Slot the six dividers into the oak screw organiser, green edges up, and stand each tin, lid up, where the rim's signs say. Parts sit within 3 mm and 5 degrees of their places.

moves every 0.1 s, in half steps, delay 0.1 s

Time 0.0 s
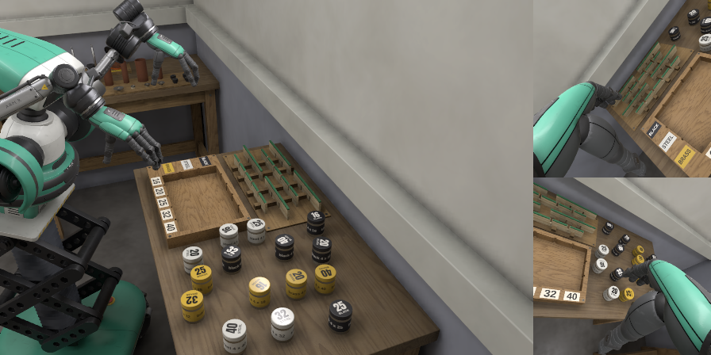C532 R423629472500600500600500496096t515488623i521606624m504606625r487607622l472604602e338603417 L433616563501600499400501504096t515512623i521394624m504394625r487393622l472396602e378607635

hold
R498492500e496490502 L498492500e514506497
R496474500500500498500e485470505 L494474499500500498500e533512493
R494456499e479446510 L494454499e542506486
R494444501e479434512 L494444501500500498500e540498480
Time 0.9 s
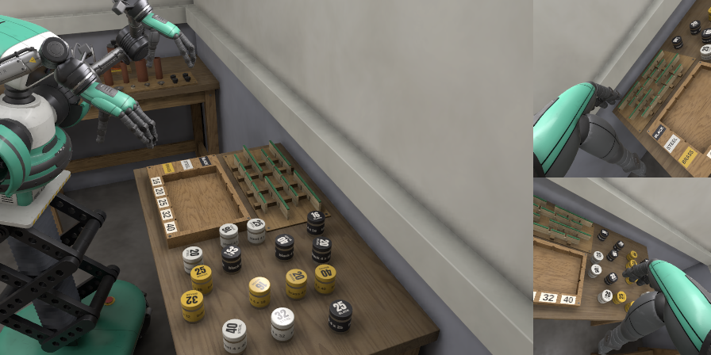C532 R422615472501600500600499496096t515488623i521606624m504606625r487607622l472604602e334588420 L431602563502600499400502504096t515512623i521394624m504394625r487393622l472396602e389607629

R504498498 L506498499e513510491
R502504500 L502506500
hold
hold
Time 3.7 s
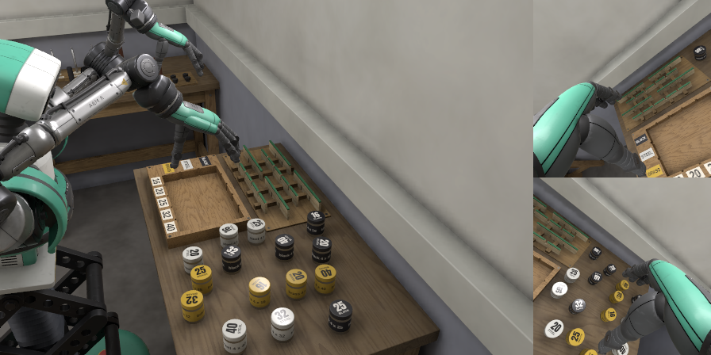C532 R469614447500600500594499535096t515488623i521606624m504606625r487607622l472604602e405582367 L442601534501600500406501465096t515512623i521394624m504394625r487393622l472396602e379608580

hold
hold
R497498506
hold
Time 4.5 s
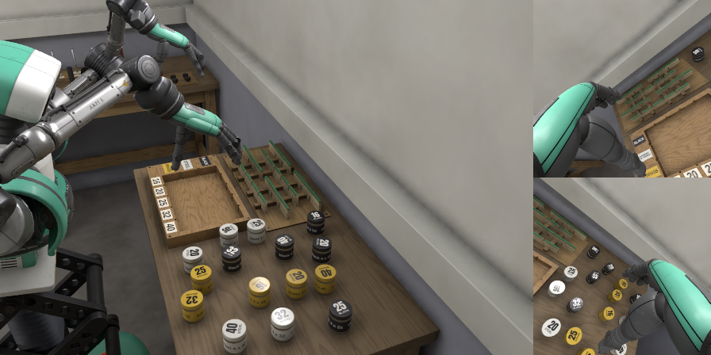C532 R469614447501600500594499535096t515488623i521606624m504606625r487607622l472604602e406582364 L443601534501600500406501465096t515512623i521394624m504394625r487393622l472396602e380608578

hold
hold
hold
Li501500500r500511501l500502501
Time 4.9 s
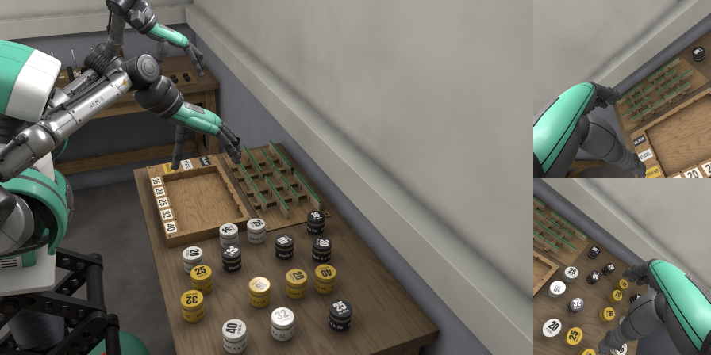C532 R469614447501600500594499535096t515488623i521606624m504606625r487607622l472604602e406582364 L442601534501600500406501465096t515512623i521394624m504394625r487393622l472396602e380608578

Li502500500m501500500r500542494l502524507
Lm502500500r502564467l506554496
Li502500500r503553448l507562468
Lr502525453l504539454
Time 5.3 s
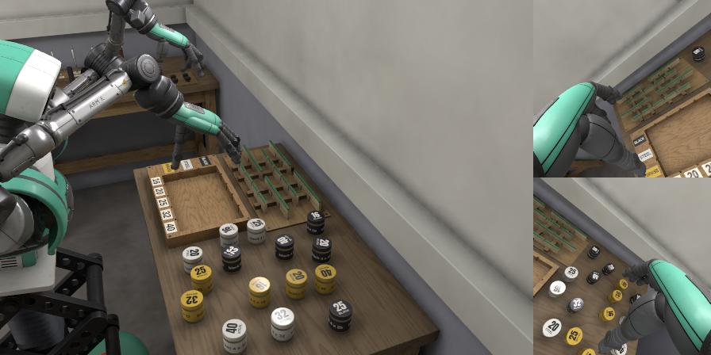C532 R469614447501600500594499535096t515488623i521606624m504606625r487607622l472604602e406582364 L442601534501600500406501465096t515512623i523394624m505394625r488448605l476435606e380608578

Ll502513464
Lr500500492
Lr500500497
Ll501500498
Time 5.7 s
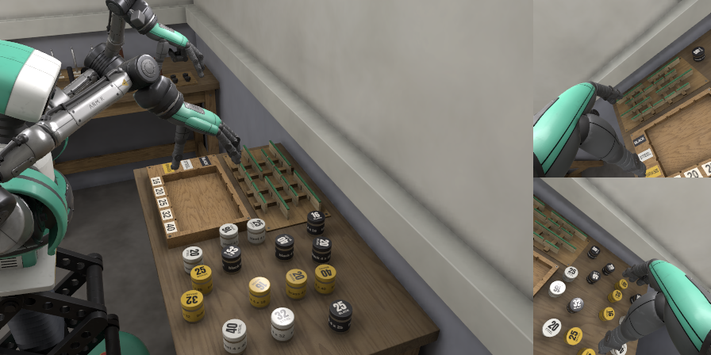C532 R469614447501600500594499535096t515488623i521606624m504606625r487607622l472604602e406582364 L442601534501600500406501465096t515512623i524395624m506394625r490460567l479461563e380608578

Ri501500500r500489501l500498501
Ri502500500m501500500r500458494l502476507 Ll500500498
Rm502500500r502436467l506446496 Ll500500498
Ri502500500m502500500r503447447l507438468
Rr502475452l504461454
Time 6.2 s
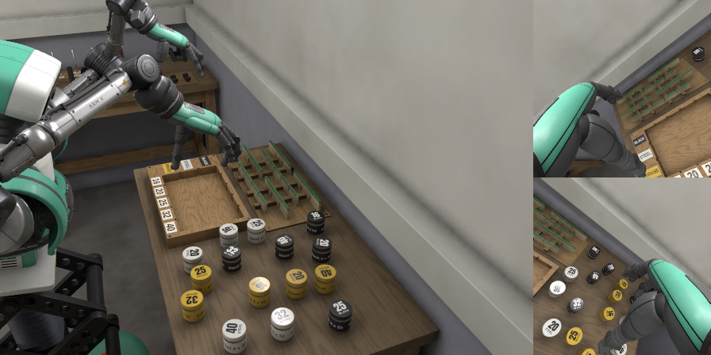C532 R469614447501600500594499535096t515488623i523605624m505606625r488565615l474579609e406582364 L442601534501600500406501465096t515512623i524395624m506394625r490460566l479461561e380608578

Rl501487464 Ll500500499
Rl501500485
Rr500500498l501500497 Li500502501
Rl501500498 L506512501t500494501i500509501m500506500
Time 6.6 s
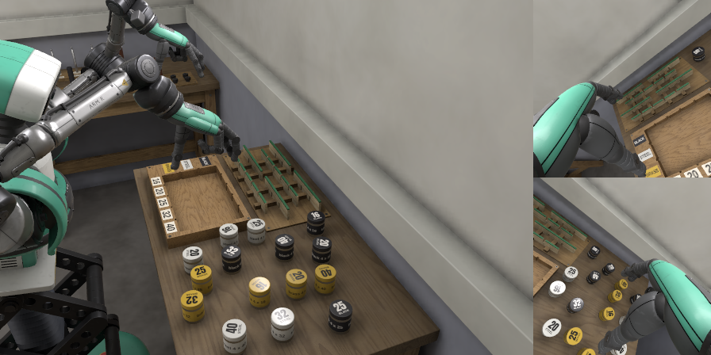C532 R469614447501600500594499535096t515488623i524605624m506606625r490540567l478539564e406582364 L442601534501600500406501465096t515512623i524395624m506394625r490460566l478461560e380608578

L518532504t500489501i500514501m500512500e487504509
Rl500500498 L531556507t500489501i500512500m500512500e477502514
Rl500500498 L543574510t500488500i500510499m500512500e476508516
L551588511t500487500i500511500m500512500
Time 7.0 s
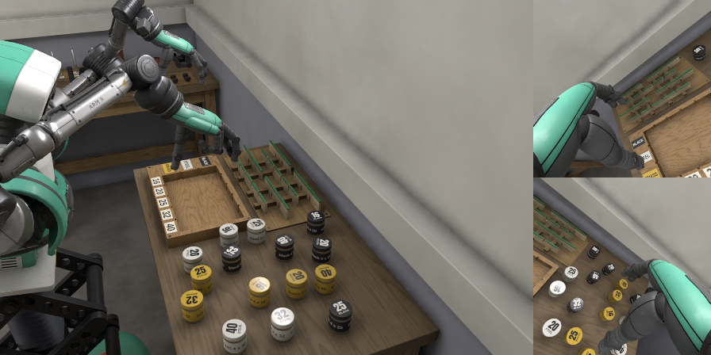C532 R469614447501600500594499535096t515488623i524605624m506606625r490540567l479539562e406583365 L446607535501600500406501465082t515503624i524408626m506404625r490460566l478461560e378609579

L553596511t500487500i500512500m500512500
L555598511t500487500i500513500m500512500
L555596511500500500500t500488500i500512500m500512500
L555596511t500490500i500512500m500512500
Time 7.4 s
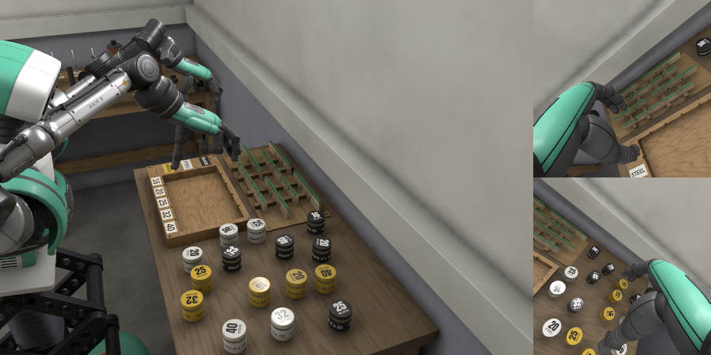C532 R469614447501600500594499535096t515488623i524605624m506606625r490540567l478539560e406583364 L457626537501600500406501465053t515488624i524422625m506418625r490460566l478461560e378616581

L553596511t500491500i500505500m500512500
L553596511t500491500i500505500m500505500
L555596511t500497500i500503500m500505500
L555594511t500497500
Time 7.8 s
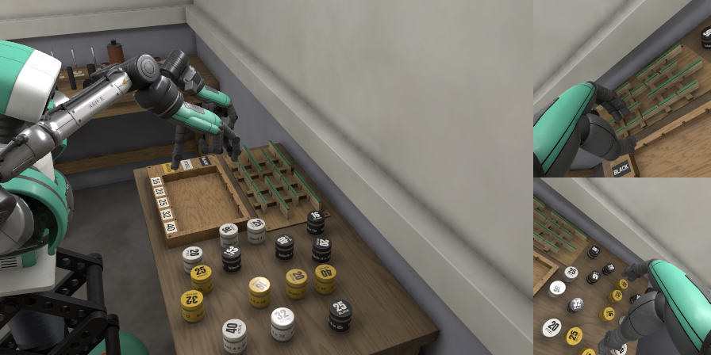C532 R469614447501600500594499535096t515488623i524605624m506606625r490540567l478539560e406583364 L468646539500600500406500465029t515476624i524432625m506432625r490460566l478461560e381625581

L555594511t500498499m500503499r500500499
L553594511500498500500t501490498i499505499m500505498r500500498l501499498
L549592511t500499500i500501500m500501500r500499500l501500500
L539580508t500495499i500503499m500503499r500500499l501500499e515526487
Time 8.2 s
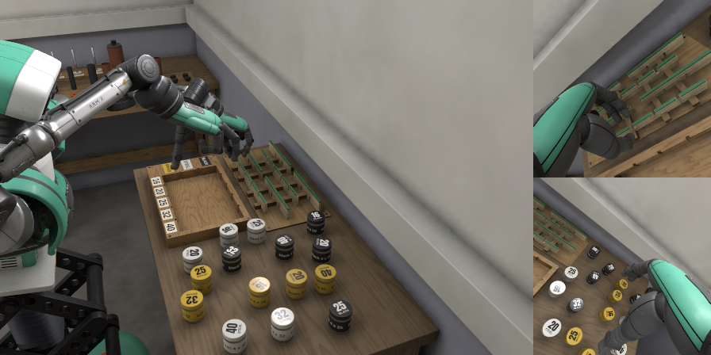C532 R469614447501600500594499535096t515488623i524605624m506606625r490540567l478539560e406583364 L479665541500600500406500465021t515472624i524435625m506435625r490460566l478461559e385633578

L525562507t499503501i500497500m501498501r500500501l500500501
L514538503
Lt500503501
L500502500
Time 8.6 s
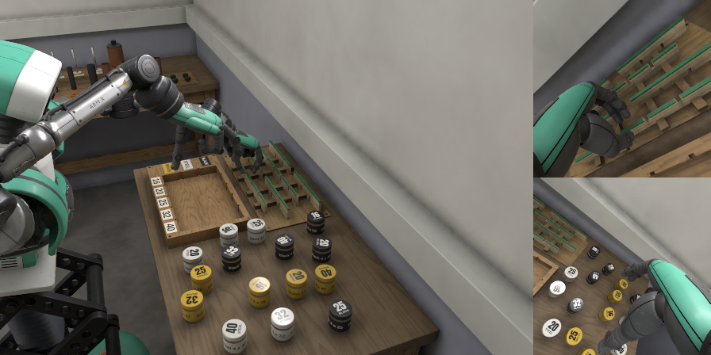C532 R469614447501600500594499535096t515488623i524605624m506606625r490540567l478539560e406583364 L485679543499600500407500464020t515470624i523435625m506436625r490460566l479461559e387638576

hold
hold
hold
L502516502t500496500i500502500m500503500
L504532504t500495500i500503500m500505500
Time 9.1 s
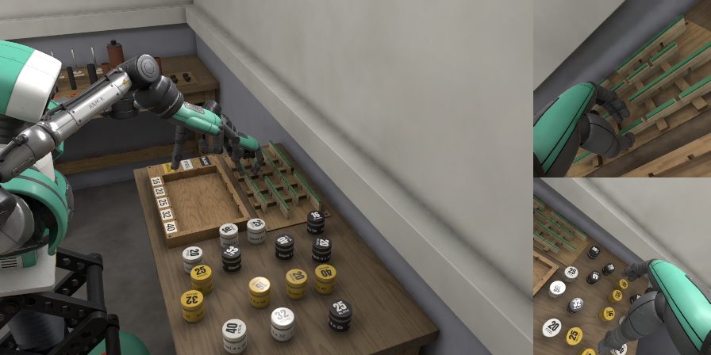C532 R469614447501600500594499535096t515488623i524605624m506606625r490540567l478539560e406583364 L485679543500600500407500464022t515472624i523434625m507435625r490460566l479461560e387638576

L504540504t500495500i500503500
L502532502t500496500i500503500m500505500
L500520500t500496500i500503500m500505500
Lt500496500i500504500m500505500
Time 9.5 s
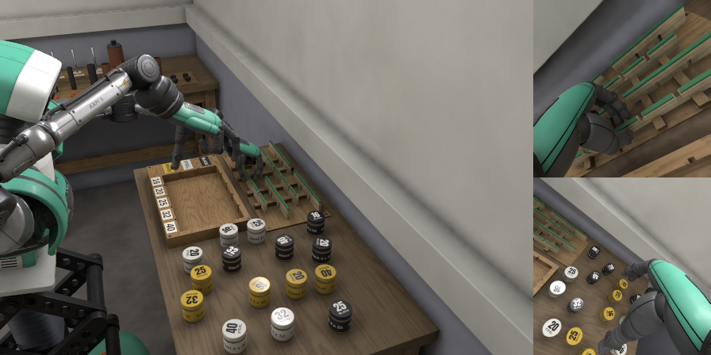C532 R469614447501600500594499535096t515488623i524605624m506606625r490540567l478539560e406583364 L486686543500600500407500464013t515466624i523437625m507440625r490460566l479461560e387641576

Lt500496500m500505500
Lt500496500i500504500m500505500
Lt499500500i500504501m499500500
hold
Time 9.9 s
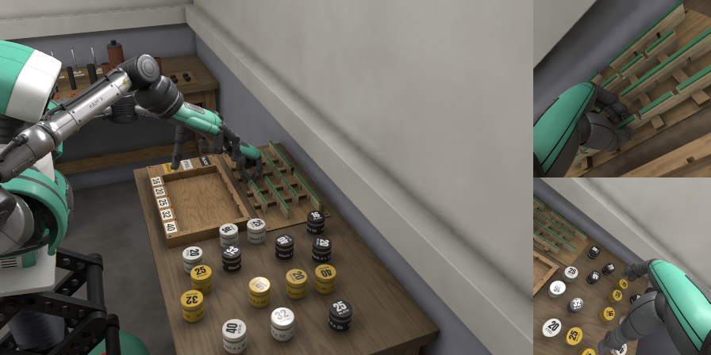C532 R469614447501600500594499535096t515488623i524605624m506606625r490540567l478539560e406583364 L486687543500600500407500464005t515463625i523441625m507445626r490460566l479461560e387641576

Li500505500
Lt500498499m500502499
Lt501492498i500503498m500504498r500500499l500500499
Lt501487496i499504498m500506498r500500497l500500497
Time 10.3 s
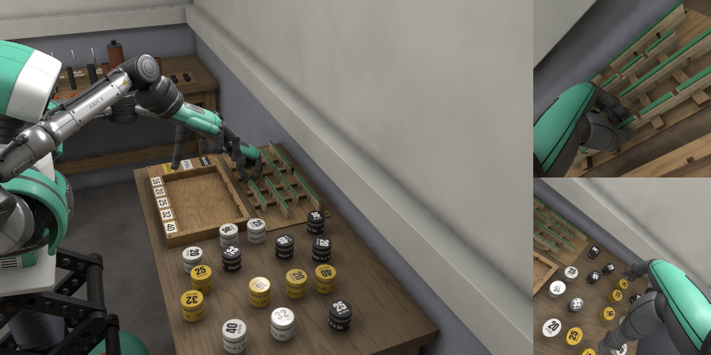C532 R469614447501600500594499535096t515488623i524605624m506606625r490540567l478539560e406583364 L486687543500600500407500464004t515464625i524445626m506444626r490460566l479461560e387641576

Lt502485495i499506497m500506497l501500497
Lr500500497
Lt501488496m499507497r500500497l501499498
L500496500l501499498
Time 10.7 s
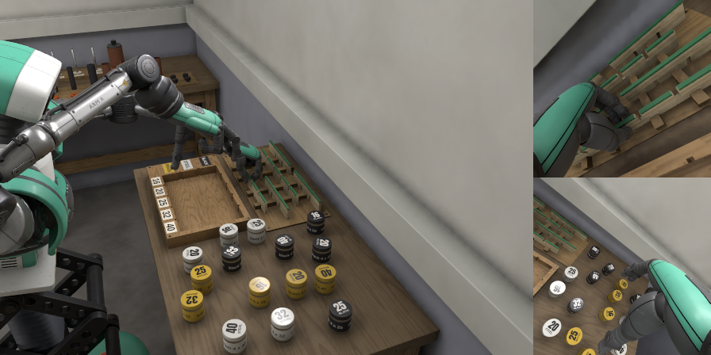C532 R469614447501600500594499535096t515488623i524605624m506606625r490540567l478539560e406583364 L486687543500600500407500464001t515462624i524445625m507445625r490460563l479461557e387641576

L500484500i498506498r500500497l500500498
L500466500r500500497l500500498
L498444498
L490428495r500499497l500499498e500468504
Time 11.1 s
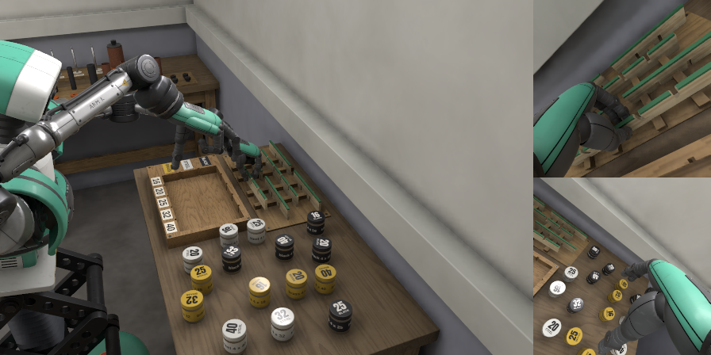C532 R469614447501600500594499535096t515488623i524605624m506606625r490540567l478539560e406583364 L486684543500600500407500464001t515462624i524445625m506445625r490460560l479460554e387640576

L462440474e487472513
L432462453e474484520
L411486439r500499499l500499498e470498521
L408494437498502500500e470500519
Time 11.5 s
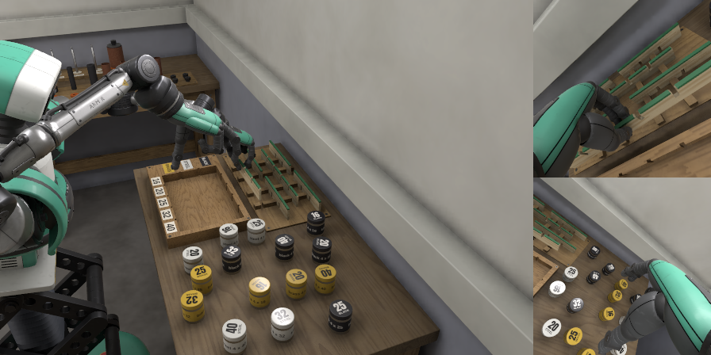C532 R469614447501600500594500535096t515488623i524605624m506606625r490540567l478539560e406582364 L479673539500600500407500464001t515462624i523445625m506446625r490459557l478459552e385636578

L411502441e474502516
L423506448r499499499e483502508
L445518463
L470530479
